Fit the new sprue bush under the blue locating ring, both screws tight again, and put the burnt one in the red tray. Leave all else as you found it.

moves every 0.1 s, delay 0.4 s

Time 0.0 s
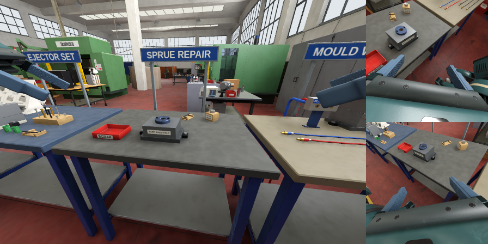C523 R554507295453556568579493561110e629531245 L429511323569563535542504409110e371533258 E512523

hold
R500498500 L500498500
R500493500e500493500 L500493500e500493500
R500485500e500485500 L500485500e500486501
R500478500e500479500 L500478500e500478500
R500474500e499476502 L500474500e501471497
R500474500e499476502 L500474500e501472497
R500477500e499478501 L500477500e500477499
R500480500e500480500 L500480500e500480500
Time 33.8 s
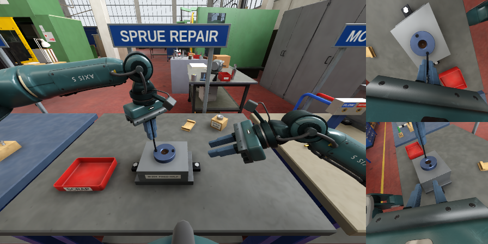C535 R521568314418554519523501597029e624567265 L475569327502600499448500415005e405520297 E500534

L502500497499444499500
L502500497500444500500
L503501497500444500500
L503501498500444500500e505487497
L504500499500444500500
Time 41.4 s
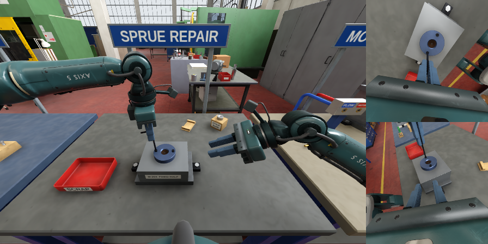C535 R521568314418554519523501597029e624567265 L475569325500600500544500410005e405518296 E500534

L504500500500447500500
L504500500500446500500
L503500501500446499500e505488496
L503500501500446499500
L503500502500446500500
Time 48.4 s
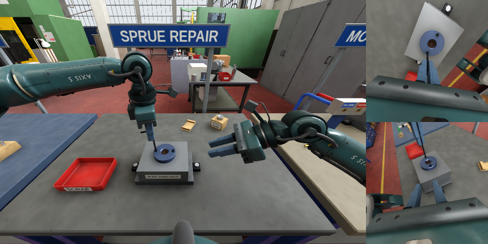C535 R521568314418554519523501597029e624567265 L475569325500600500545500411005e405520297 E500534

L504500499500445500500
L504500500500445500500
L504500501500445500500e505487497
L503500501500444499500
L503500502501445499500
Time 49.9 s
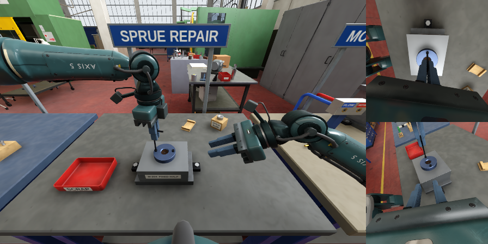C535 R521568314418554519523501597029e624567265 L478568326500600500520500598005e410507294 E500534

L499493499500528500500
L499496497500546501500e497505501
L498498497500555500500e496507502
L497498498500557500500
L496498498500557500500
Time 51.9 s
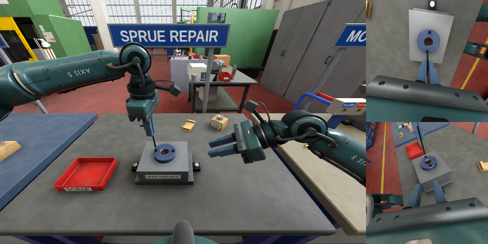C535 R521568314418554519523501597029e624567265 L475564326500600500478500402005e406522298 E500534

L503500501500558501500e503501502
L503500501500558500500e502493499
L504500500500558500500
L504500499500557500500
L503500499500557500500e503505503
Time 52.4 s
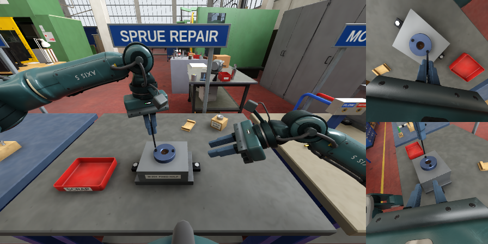C535 R521568314418554519523501597029e624567265 L476565328500600500402500479005e408526300 E500534

L502500498500554500500
L502500498500536500500
L501500499500515500500
L500500501500504500500
hold
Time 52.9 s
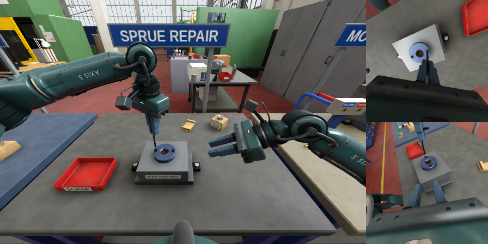C535 R521568314418554519523501597029e624567265 L478564327500600500431500572005e409527301 E500534

L500500500
hold
L500500499500499500500
L500504500500497500500
L500509500500495500500
L500511500500496500500
L499509500500496500500
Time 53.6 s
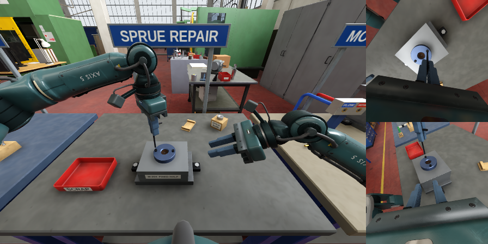C535 R521568314418554519523501597029e624567265 L478565327500600500442500581005e409527301 E500534

L499504501500486500500
L498504501500473500500
L497504502500459500500
L497504502500450500500e497493497
L496504502500445500500
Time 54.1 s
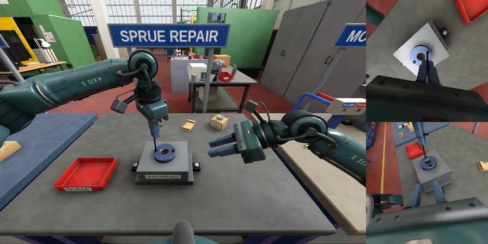C535 R521568314418554519523501597029e624567265 L478568327501600500435500576005e409529301 E500534

L496504501501444500500
L496503500501444501500
L496503500500444501500
L496503499500444500500e497493496
L497503499500445500500e497492496
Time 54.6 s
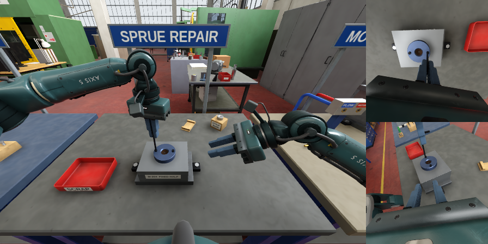C535 R521569314418554519523500597029e624567265 L476568328501600500400501506005e407526300 E500534

L498503498500445500500
L499503497500444500500
L500503497501444500500
L501503497501444500500e498491496
L501502496500444499500
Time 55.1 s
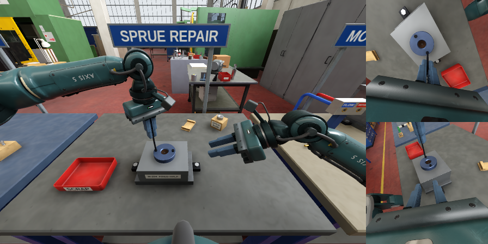C535 R521568314418554519523501597029e624567265 L475568327500600500433500426005e406523299 E500534

L502502497500445499500
L502502497500444499500
L503502498500444500500e502489497
L504502498500445500500
L504502499500445500500
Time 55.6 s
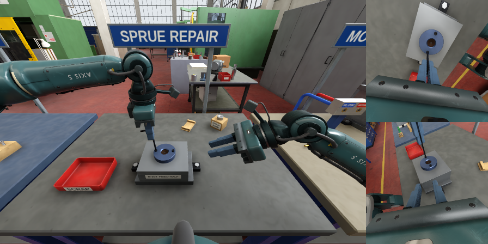C535 R521568314418554519523501597029e624567265 L474568325500600500535501406005e405518297 E500534

L504502500500444499500
L504502500500444499500e503490497
L503502501500444499500e504487496
L503502502500444500500
L503502502500444500500
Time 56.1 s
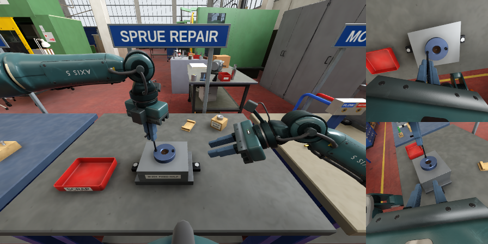C535 R521568314418554519523501597029e624567265 L476568324499600500597501478005e407514296 E500534

L503502503500444500500
L502502503500444500500
L501502503500448500500
L500502502500467500500
L500502501500487500500
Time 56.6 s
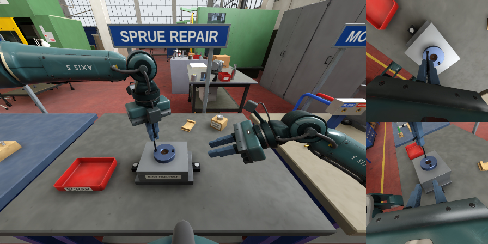C535 R521568314418554519523501597029e624567265 L477568325500600499578500562005e409509294 E500534

hold
hold
L500497500500503501500
L500493499500510501500
L500493498500528500500
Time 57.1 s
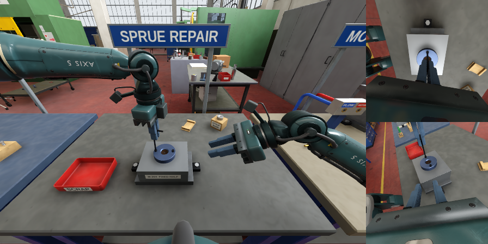C535 R521569314418554519523501597029e624567265 L478568326501600500520500598005e411505293 E500534

L499496497500545500500e496506501
L498498497500555500500e495508502
L497498498500557500500
L497498499500558500500
L496499499499558501500
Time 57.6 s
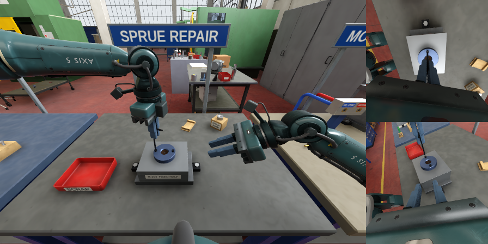C535 R521568314418554519523501597029e624567265 L478566325500600500546500589005e410506293 E500534

L497499499500557501500
L497499500500557500500
L497499501500558500500e497508502
L496499502499557500500
L497499502500557500500
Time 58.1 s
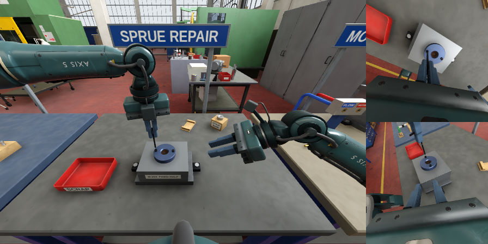C535 R521568314418554519523501597029e624567265 L476565324500600500600500507005e407512295 E500534

L498500502500557500500
L499500503500558501500
L499500503500558501500
L500500504500558500500e500506502
L500500504500557500500
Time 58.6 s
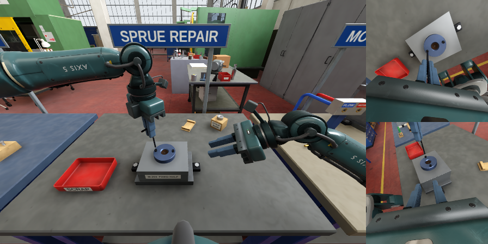C535 R521569314418554519523501597029e624567265 L475564325500600500565500424005e406516296 E500534

L501500503500557500500
L502500503500557501500
L502500503500558501500
L503500502499558500500
L503500501499558500500e503505503
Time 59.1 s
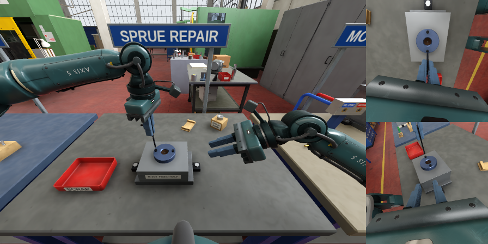C535 R521568314418554519523501597029e624567265 L475564327500600500459500409005e406522298 E500534

L504500501500557500500
L504500500500557500500e503502502
L504500499500558501500e502496500
L503500498500558501500e502496500
L503499498500554500500
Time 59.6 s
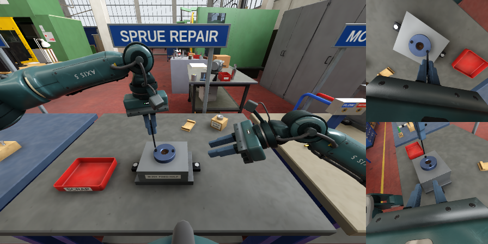C535 R521568314418554519523501597029e624567265 L476564328500600500401500489005e408526300 E500534

L502500499500536500500
L500500500500516500500
hold
hold
hold
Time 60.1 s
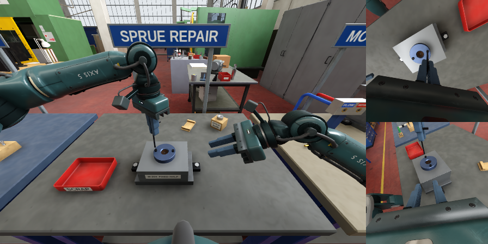C535 R521568314418554519523501597029e624567265 L478564327500600500431500572005e409525301 E500534

L500506500500504500500
L501510500500507499500
L500511500500505499500
L500508500501500499500
L500505500500487500500
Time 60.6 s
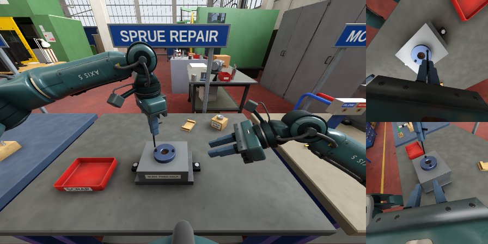C535 R521568314418554519523501597029e624567265 L478564327500600500442500581005e409526301 E500534

L499503501500473500500
L498502502500460500500e499494498
L497501501500451500500
L497501501500446500500
L497501500500446500500
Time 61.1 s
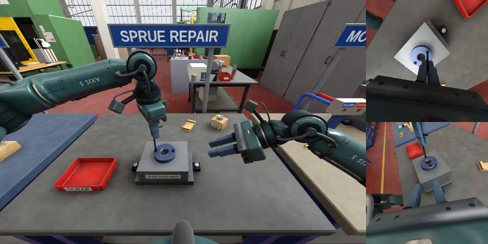C535 R521568314418554519523501597029e624567265 L478568327501600501437500578005e408528301 E500534

L497501500500446500500e498492497
L497501499500446500500
L497501498500445499500
L497501498500446499500
L498501497499446499500e498491496
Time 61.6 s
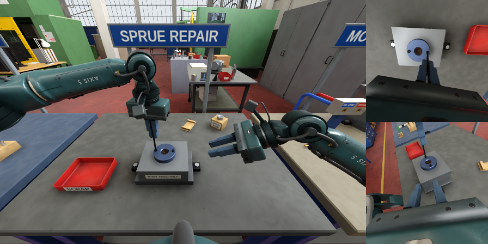C535 R521568314418554519523501597029e624567265 L476568328500600501400500500005e407524299 E500534

L498501497499446500500
L499500497500446500500
L500500496500446500500
L500501496500446500500
L501501497500445500500
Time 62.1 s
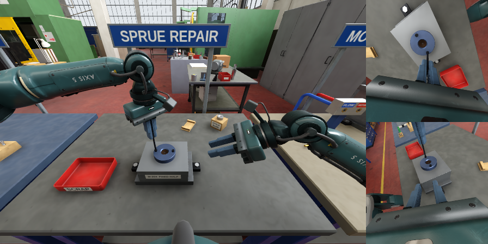C535 R521568314418554519523501597029e624567265 L475568327499600501445500417005e406520298 E500534

L502501497500445500500e501489496
L502501497500446499500
L503501498500446499500
L503501498500446500500
L503501499500446500500
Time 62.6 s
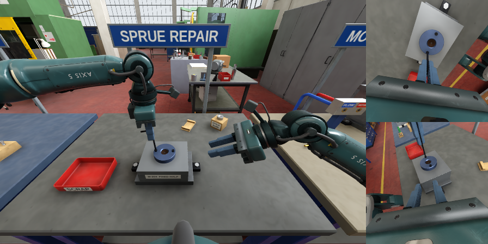C535 R521568314418554519523501597029e624567265 L475568325499600500538500408005e406516296 E500534

L503501500500445500500e503488496
L503501500500445499500
L503501501500446500500
L503501501500446500500
L503501502500445500500
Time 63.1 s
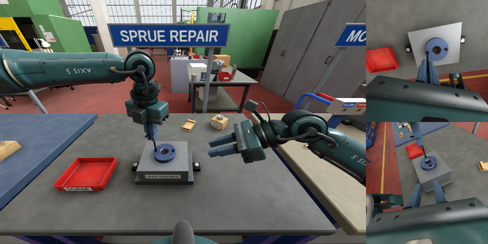C535 R521568314418554519523501597029e624567265 L476568324499600499598500480005e408511295 E500534

L502501502500446500500e506486496
L502501502500449500500
L501501502500468500500
L500501501500487500500
L500501500
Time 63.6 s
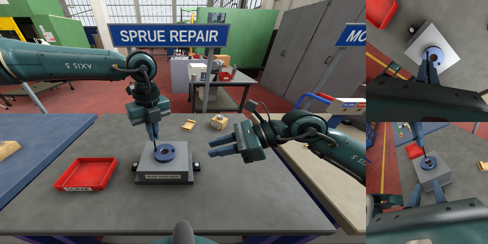C535 R521568314418554519523501597029e624567265 L477568325501600499578500563005e409507293 E500534

hold
L500501500500502500500
L500499500500505500500
L500497500500507500500
L500495500500505500500
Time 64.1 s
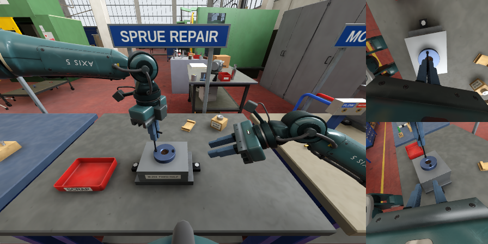C535 R521569314418554519523501597029e624567265 L478568326501600499538500592005e411503292 E500534

L500493500
L500495500500501500500
L500497500
hold
hold
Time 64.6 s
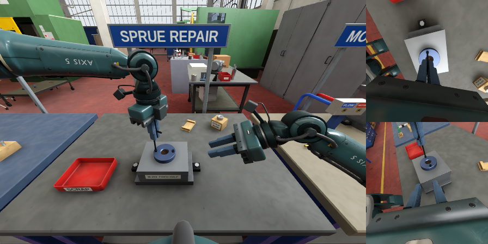C535 R521569314418554519523501597029e624567265 L478567325501600499545500589005e411503292 E500534

hold
L499500499500514500500
L499500498500529500500
L498500498500542500500
L499500498500550500500
